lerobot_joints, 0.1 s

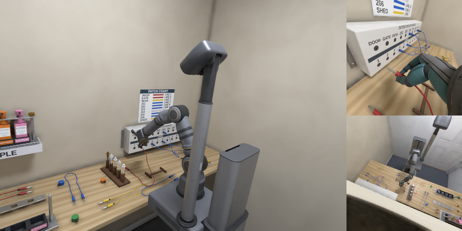R joints -4 25 4 111 102 -40 -16, 569 -35 177, 57 7 -82, 13 -99 0, 3, tips 14 29 104, 13 50 105, 6 38 53. Torso joints 577. Base. Camera -471 729 777, 68 -69 -26, -68 -72 11
{"j1.pos": -4.2, "j2.pos": 24.9, "j3.pos": 4.4, "j4.pos": 110.5, "j5.pos": 101.6, "j6.pos": -39.9, "j7.pos": -15.5, "grip.pos": 3, "thumb_x.pos": 14.4, "thumb_y.pos": 28.7, "thumb_z.pos": 104.4, "index_x.pos": 13.1, "index_y.pos": 50.0, "index_z.pos": 105.1, "middle_x.pos": 5.6, "middle_y.pos": 38.0, "middle_z.pos": 52.6, "t1.pos": 577.5, "forward.pos": 0.0, "left.pos": 0.0, "turn_left.pos": 0.0}

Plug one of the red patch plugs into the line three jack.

{"j1.pos": 2.2, "j2.pos": 19.7, "j3.pos": 1.8, "j4.pos": 113.4, "j5.pos": 104.4, "j6.pos": -36.2, "j7.pos": -22.6, "grip.pos": 0, "thumb_x.pos": 15.4, "thumb_y.pos": 44.7, "thumb_z.pos": 98.4, "index_x.pos": 16.1, "index_y.pos": 35.0, "index_z.pos": 99.1, "middle_x.pos": 5.5, "middle_y.pos": 38.1, "middle_z.pos": 52.1, "t1.pos": 577.4, "forward.pos": -0.1, "left.pos": 0.1, "turn_left.pos": 0.0}
